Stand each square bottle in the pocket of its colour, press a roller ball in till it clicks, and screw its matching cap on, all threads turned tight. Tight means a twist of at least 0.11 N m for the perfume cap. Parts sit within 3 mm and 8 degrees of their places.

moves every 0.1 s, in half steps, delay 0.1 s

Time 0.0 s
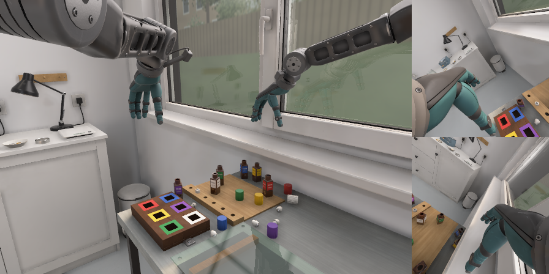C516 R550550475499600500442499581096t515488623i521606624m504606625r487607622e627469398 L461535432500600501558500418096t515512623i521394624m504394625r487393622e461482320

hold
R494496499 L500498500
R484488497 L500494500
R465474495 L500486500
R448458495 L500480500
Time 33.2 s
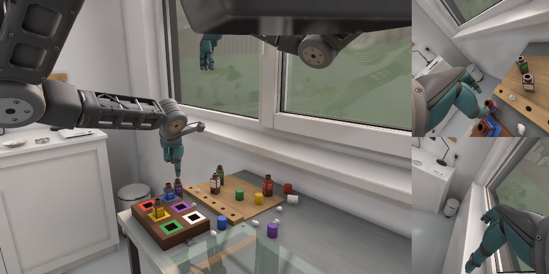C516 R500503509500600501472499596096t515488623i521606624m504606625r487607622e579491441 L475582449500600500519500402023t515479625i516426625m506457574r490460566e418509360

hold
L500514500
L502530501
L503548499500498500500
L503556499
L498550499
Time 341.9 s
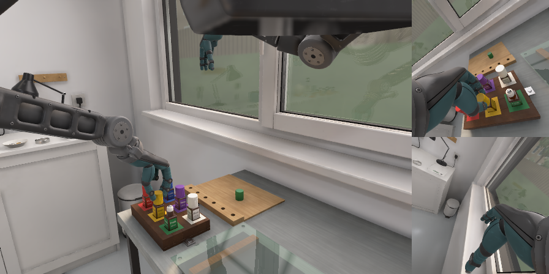C516 R500503509500600501472499596096t515488623i521606624m504606625r487607622e579491441 L465585412500600500432500426017t516469624i524437625m506437625r490459558e404497327

L502500501500574500500t499493498i499504499m500505499
L502500501499576497500t498493498m501503499r500499498
L502498501499586497500t498492498
L502500501498600499500t499486496i499507498m500507497r500499500
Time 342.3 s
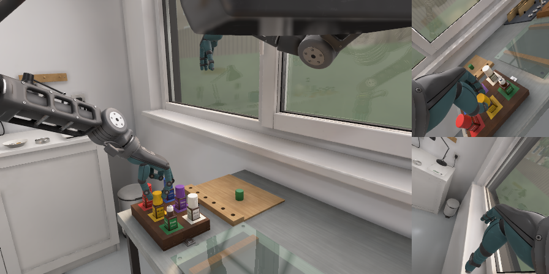C516 R500503509500600501472499596096t515488623i521606624m504606625r487607622e579491441 L465585412500600500402500479019t517471624i524437625m506437625r490458556e403495340

L502500501500610500500t500478492i499511496m499511495e527526584
L504500502500614500500t501476491i498512496
L502500501500616500500t501475491i498513496m500512495
L502500501500618500500t501473490i498514495m500514494
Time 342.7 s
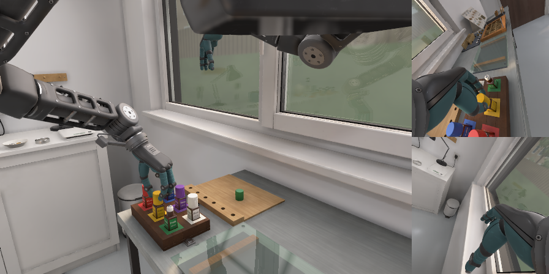C516 R500503509500600501472499596096t515488623i521606624m504606625r487607622e579491441 L465585412500600501411500546017t517469624i524438625m505438625r490457556e407499353

L502500501500616500500e540506588
L502500501499616502500t500475491i498513496m500512495e537494586
L500500500501616503500t499479493i497510497m500510496
L502502501501616503500t499483495i498508498m500508497
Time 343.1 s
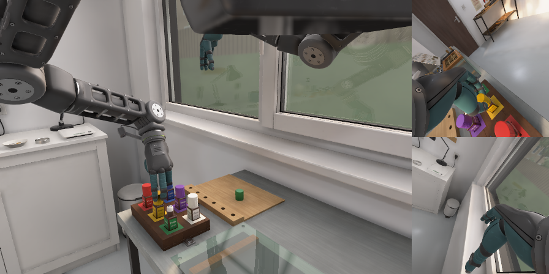C516 R501503509500600501472499596096t515488623i521606624m504606625r487607622e579491441 L465585412501600500483500599017t516470624i525438625m506438625r490457556e416500373

L502502501499604502500t499487496i498506498m500507497
L501500503499582502500t498490498i499505499m500505498
L500500500502554501500t498492498i499504499m500504498
Lt498493498i499503499
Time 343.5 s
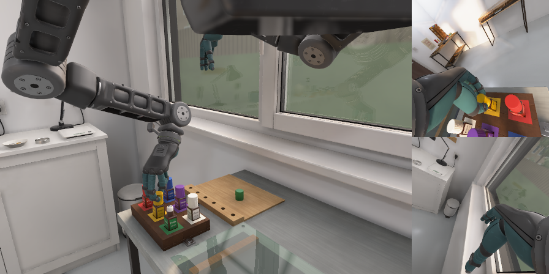C516 R501503509500600501472499596096t515488623i521606624m504606625r487607622e579491441 L465585412501600500538500593018t515471625i524438626m506437626r490457556e420499379

L502500501500506500500t499494498m500504498r500500501
Lt499495499i499502499m500503499r500501502
Lt499491498i499504499m500505499
Lt500484495i499507498m500508497
